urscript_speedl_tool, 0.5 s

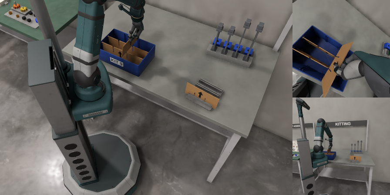R -71 963 1092, -40 80 -46, 53 61 60, 0, tips 37 55 115, 21 44 119, 5 40 64. Base. Camera 1142, 1 81 59, 100 -1 0

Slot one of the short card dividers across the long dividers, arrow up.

speedl(in_tool([0.003, 0.018, 0.025, 0.00, 0.00, 0.00]), a=5)
rq_move(254)
set_thumb([0.000, 0.000, 0.000])
set_index([0.000, 0.000, 0.000])
set_middle([0.000, 0.000, 0.000])
set_base([0.000, 0.000, 0.000])
